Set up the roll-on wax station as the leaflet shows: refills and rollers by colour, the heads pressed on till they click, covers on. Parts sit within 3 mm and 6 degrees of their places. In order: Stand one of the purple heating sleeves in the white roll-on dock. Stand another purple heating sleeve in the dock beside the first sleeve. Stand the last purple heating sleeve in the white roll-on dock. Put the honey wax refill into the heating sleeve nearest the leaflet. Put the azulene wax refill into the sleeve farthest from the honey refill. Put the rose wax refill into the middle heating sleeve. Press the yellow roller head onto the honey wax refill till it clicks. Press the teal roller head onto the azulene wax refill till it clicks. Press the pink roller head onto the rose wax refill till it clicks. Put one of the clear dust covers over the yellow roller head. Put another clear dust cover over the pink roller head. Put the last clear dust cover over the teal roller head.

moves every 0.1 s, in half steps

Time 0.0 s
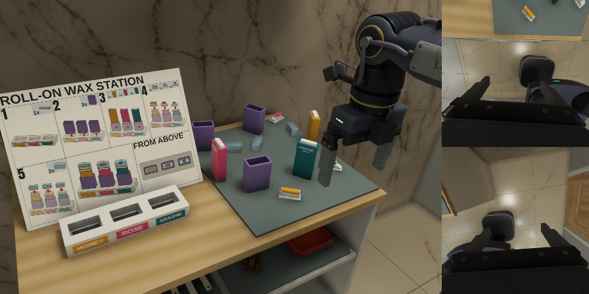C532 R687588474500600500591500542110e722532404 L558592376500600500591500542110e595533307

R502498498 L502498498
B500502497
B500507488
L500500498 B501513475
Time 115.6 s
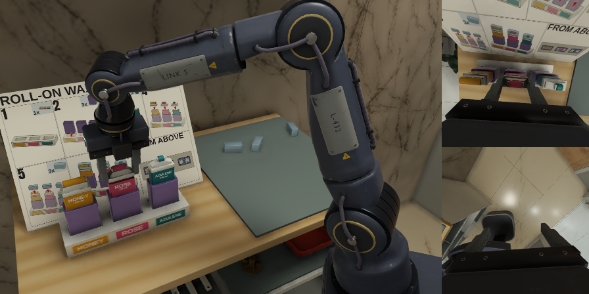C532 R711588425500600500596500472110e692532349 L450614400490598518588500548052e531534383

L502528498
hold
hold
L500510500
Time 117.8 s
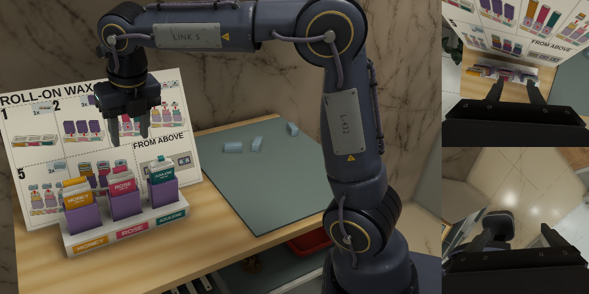C532 R711588425500600500596500472110e692532349 L457596408489598514580500560046e538531379

L566514583496466496500
L568524583496466494500
L566526583498466494500
L566526583498466494500
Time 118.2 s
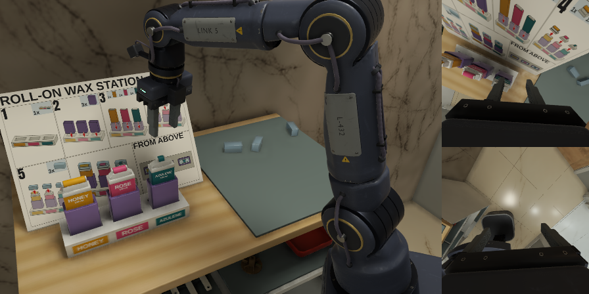C532 R711588425500600500596500472110e692532349 L472601426489599509563500577046e540530376

L566524583498466496500
L568524585498464494500
L568526585498464494500
L566526583498466494500
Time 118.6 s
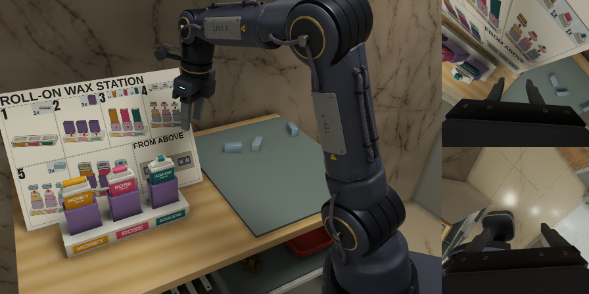C532 R711588425500600500596500472110e692532349 L484606442491600504544500590046e537531379

L566524583498466494500
L566524583500466494500e472518543
L568524585500464494500e470522548
L566526583500464494500
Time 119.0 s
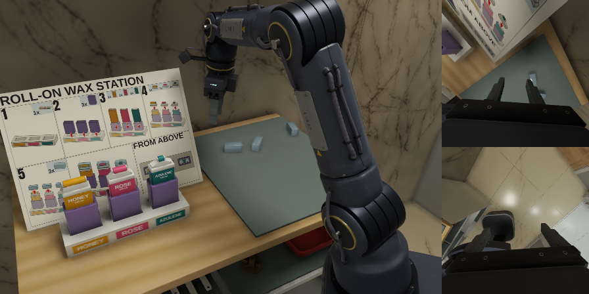C532 R711588425500600500596500472110e692532349 L500612462495600500518500598046e532535389

L566530581502466494500
L558552569502466494500
L543572552502468494500
L523580529502476494500
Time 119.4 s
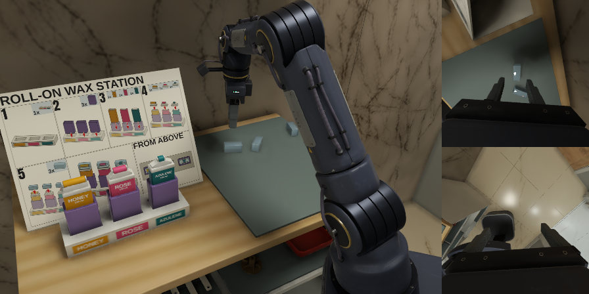C532 R711588425500600500596500472110e692532349 L510622474498600500497500600046e529541401

L510578509502486496500
L502562498502492498500
L500544498
L500526498
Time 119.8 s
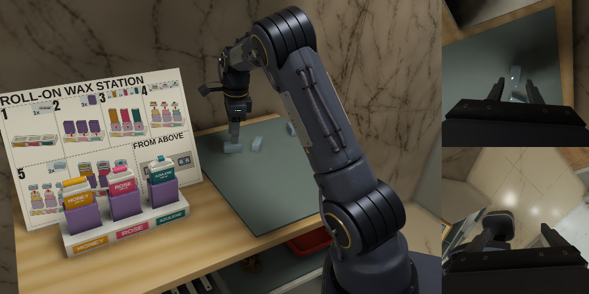C532 R711588425500600500596500472110e692532349 L511637476501600500489500599046e527544406

L500514498
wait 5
L502498498
hold
hold
hold
